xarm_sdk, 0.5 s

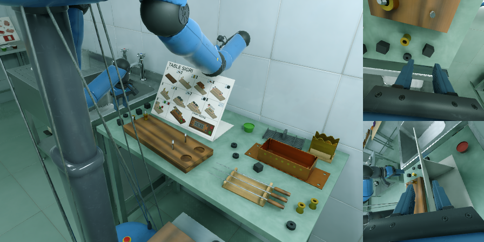R 606 57 286, -35 71 -61, 83 -6 -55, 40. L 276 311 105, 1 24 -97, -100 4 0, 42. Base. Camera -388 -679 704, 65 57 -51, 66 -75 0
right.set_servo_cartesian([606.1, 57.0, 285.9, -138.3, -34.6, 59.2])
right.set_gripper_position(360)
left.set_servo_cartesian([275.7, 310.8, 105.1, 179.9, 13.8, -92.4])
left.set_gripper_position(381)
base.move(0.0, 0.0, 0.0)

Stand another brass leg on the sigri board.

right.set_servo_cartesian([643.6, -31.7, 302.9, -155.3, -36.1, 68.6])
left.set_servo_cartesian([328.2, 295.1, 68.2, 180.4, 1.0, -106.9])
base.move(0.0, -0.1, 0.0)
